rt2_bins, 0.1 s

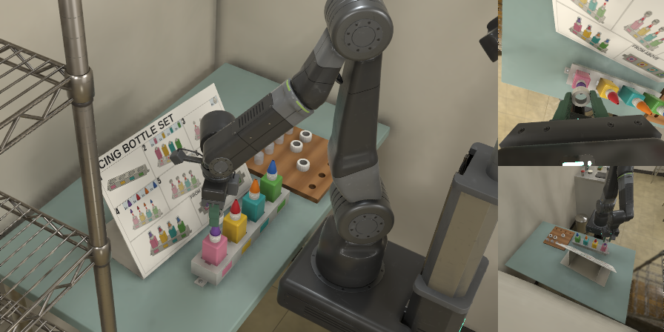R 340 114 179, 0 0 -100, 39 -92 0, 34. Base. Camera -210 1024 1242, 35 -67 -65, -86 -51 6

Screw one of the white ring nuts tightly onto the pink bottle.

0 127 127 124 128 128 128 198 128 128 128
